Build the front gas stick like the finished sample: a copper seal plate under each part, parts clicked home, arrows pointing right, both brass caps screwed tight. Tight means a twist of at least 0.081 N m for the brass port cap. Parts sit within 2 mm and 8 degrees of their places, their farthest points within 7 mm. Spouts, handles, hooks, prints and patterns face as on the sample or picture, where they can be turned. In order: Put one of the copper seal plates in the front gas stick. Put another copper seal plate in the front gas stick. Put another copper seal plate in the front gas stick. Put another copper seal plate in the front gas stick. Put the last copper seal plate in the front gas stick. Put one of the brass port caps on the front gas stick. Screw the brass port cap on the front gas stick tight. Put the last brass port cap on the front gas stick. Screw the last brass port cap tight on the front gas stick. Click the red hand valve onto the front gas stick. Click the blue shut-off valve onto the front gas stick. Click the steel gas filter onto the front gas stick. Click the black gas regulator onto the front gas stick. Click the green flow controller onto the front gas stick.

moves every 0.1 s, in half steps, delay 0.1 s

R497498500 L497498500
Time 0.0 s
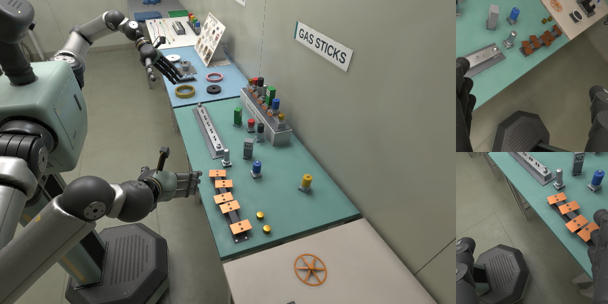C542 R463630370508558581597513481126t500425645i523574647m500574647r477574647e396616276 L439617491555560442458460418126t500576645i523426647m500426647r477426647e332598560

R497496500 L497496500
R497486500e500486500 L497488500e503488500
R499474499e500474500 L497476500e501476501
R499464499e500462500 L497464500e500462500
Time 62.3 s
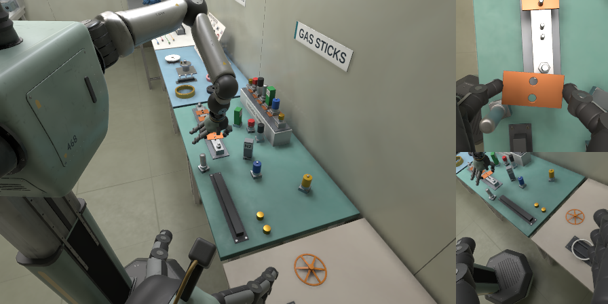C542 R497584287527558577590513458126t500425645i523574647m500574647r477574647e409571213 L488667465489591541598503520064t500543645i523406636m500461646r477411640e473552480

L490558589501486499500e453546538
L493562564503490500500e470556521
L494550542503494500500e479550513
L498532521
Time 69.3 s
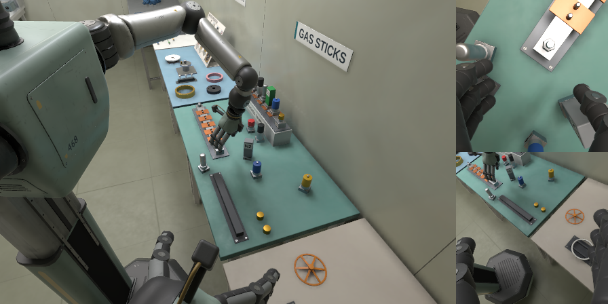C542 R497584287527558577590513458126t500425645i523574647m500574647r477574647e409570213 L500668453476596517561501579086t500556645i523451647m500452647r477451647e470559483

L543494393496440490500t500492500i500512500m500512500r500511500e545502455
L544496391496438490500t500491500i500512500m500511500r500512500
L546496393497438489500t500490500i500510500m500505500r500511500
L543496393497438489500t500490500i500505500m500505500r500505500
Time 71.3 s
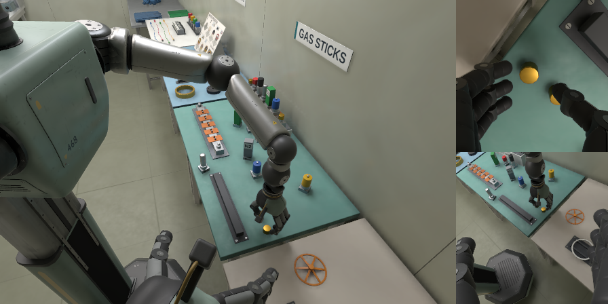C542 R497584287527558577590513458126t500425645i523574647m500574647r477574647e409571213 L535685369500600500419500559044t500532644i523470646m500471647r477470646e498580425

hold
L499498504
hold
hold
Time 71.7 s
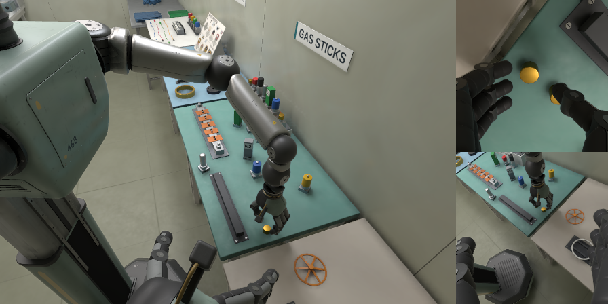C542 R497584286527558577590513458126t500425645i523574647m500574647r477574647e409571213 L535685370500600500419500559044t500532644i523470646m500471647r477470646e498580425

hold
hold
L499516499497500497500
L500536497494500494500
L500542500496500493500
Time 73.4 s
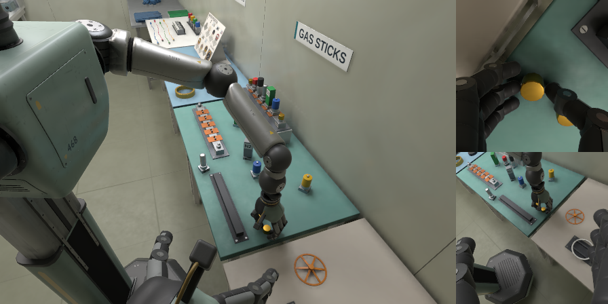C542 R497584287527558577590513458126t500425645i523574647m500574647r477574647e409571213 L535694369504600498420504559025t500523645i523480646m500480647r477480647e496586425

Lt500490496i500504498m500508497r500504498
Lt500477490i500511496m500514495r500511496
Lt500471485i500515494m500518493r500515494
L497496503t500475487i500511496m500520492r500511496
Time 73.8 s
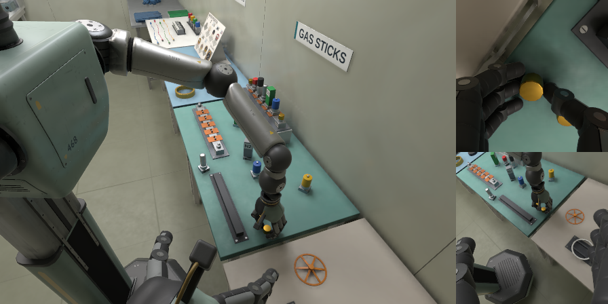C542 R497584287527558577590513458126t500425645i523574647m500574647r477574647e409571213 L535694369504600498420504559021t500519643i523486645m500479647r477486645e496586425

L497480503t500481491m500527490e504484501
L494460508500498500500t500488496i500501501m500528491r500501501e506474514
L483448534500490500500t500491498i500499502m500524493e501470547
L470446563499482501500t500493498i500497502m500523493r500497502e492472581
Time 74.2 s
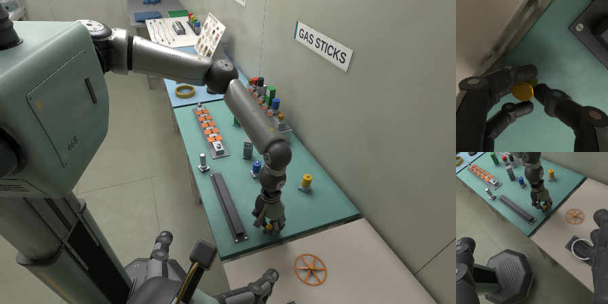C542 R497584286527558577590513458126t500425645i523574647m500574647r477574647e409571213 L535690369504600498419504559020t500511641i523496641m500474648r477496641e497583426

L460450590499476501500t500495499i500496502m500520494r500496502e481476603
L453454606500470500500t500497499i500495502m500518495r500495502e470478612
L450458609500470500500t500499500i500495502m500516496r500495502e461476609
L450458606501470501500t500501500i500495502m500513496r500495502e454476602
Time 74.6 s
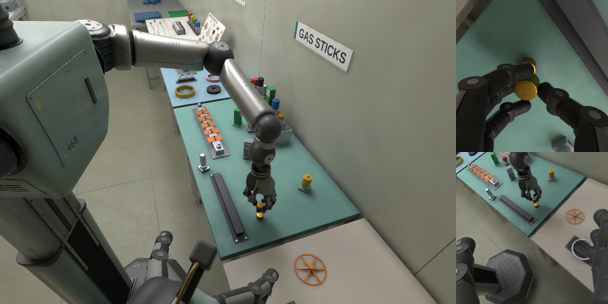C542 R497584287527558577590513458126t500425645i523574647m500574647r477574647e409571213 L527679387505600498410505544021t500515643i523492644m500476648r477492644e493577448

L453458606501470501500i500496501r500495501e447476597
L451458607500470503500t500499500i500496501m500510497r500496501e440474593
L451458607499470501500t500496499i500498500m500511496r500498500e430472592
L450458611500468500500t500492497i500501499m500512496r500501499
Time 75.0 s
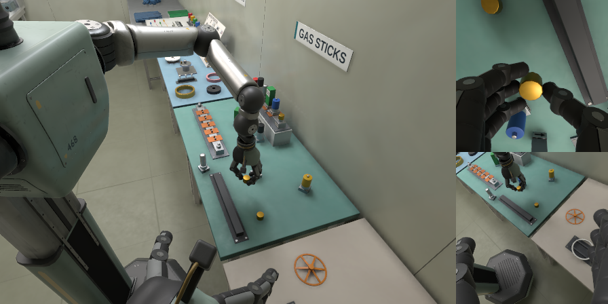C542 R497584287527558577590513458126t500425645i523574647m500574647r477574647e409571213 L517671410505600499403505523022t500520645i523487646m500480647r477487645e481572470

L448462610501468501500t500490496i500503499r500503499
L450464611501468501500t500489496m500512496
L451478610500470500500t500488496m500513496r500503500
L451496610500470500500i500502500
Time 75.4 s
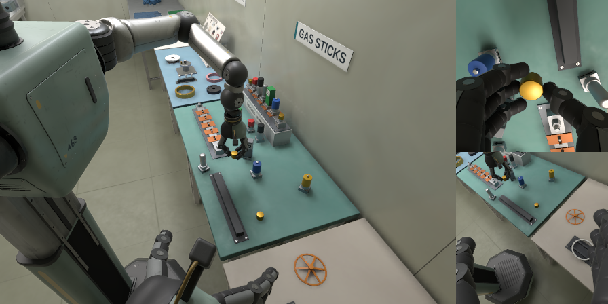C542 R497584287527558577590513458126t500425645i523574647m500574647r477574647e409571213 L507662434505600500400505499021t500519645i523488645m500480647r477488645e462566489

L451518607500468500500m500514495
L454536604501470501500t500490497m500513496
L458548592501474501500t500492497i500499500m500512496
L467550575500480500500t500494498r500499500
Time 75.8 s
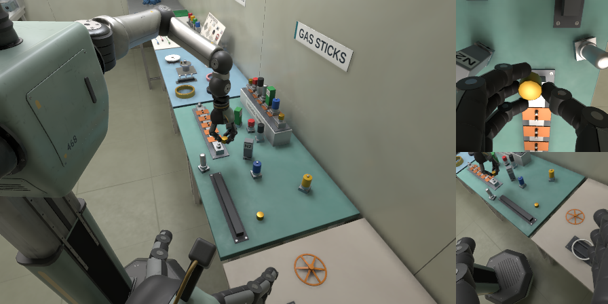C542 R497584287527558577590513458126t500425645i523574647m500574647r477574647e409571213 L497666457504600501403504476021t500518645i523490645m500479647r477490645e441565499

L474540554500486500500t500495499i500498501m500511497r500498501
L483526534500490500500t500496499i500498501
L491518517r500498501
L496516504m500510497
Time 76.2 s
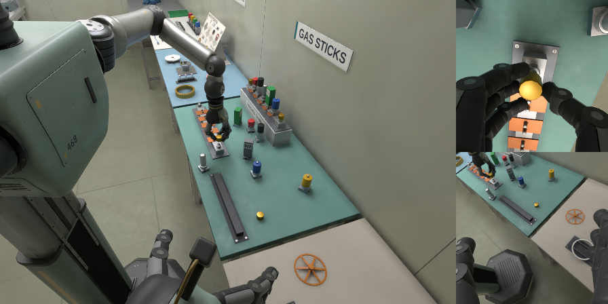C542 R497584287527558577590513458126t500425645i523574647m500574647r477574647e409570213 L491675470503600501407504464022t500519645i523488645m500480647r477489645e433565501

L499508499501500499500t500496498i500499500m500509497r500498500
Lt500497499i500498500m500508498
hold
Lt500494498i500500499m500510497
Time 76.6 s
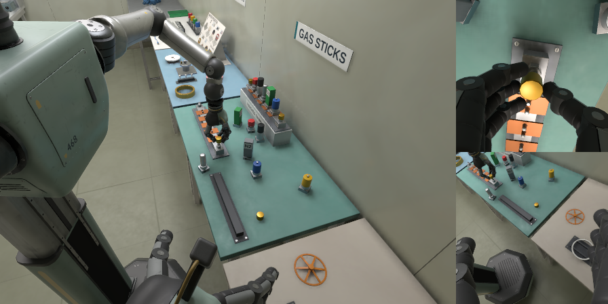C542 R497584287527558577590513458126t500425645i523574647m500574647r477574647e409570213 L491677470504600502407504464022t500520645i523487646m500480647r477487646e434566501

Lt500491497i500502499m500511496r500502499
hold
L499498499t500490497i500502500m500512496
Lr500502500
Lr500501500
L499498499t500491497m500511497
Lt500493497r500499500
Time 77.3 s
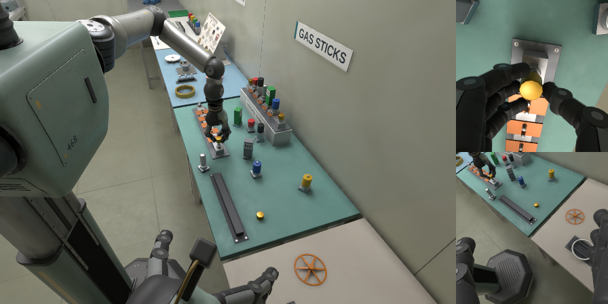C542 R497584287527558577590513458126t500425645i523574647m500574647r477574647e409570213 L491677470504600502407504464021t500519645i523489645m500480647r477489645e434566501

Lt500494498i500499500m500510497
L497502500t500495499
L497508503499500499500r500499501
L496512504t500494498m500511496
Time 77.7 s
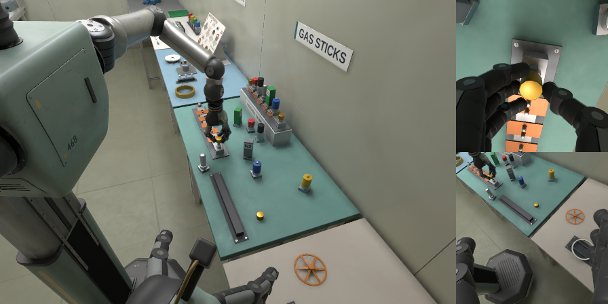C542 R497584287527558577590513458126t500425645i523574647m500574647r477574647e409570213 L491677470504600502407504464022t500520645i523488645m500480648r477488645e434566501

L496514504
L497512500t500494498i500499501m500509497
L497512500
L499512499
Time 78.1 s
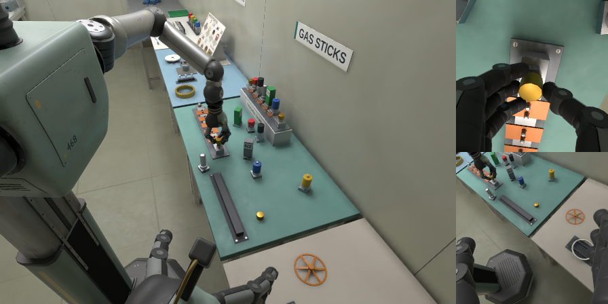C542 R497584287527558577590513458126t500425645i523574647m500574647r477574647e409570213 L491680470504600501407505464022t500520645i523487645m500480647r477487646e434567501

Lm500511497
hold
Lm500508498
Lt500495499
L499500499500516500500t500496499
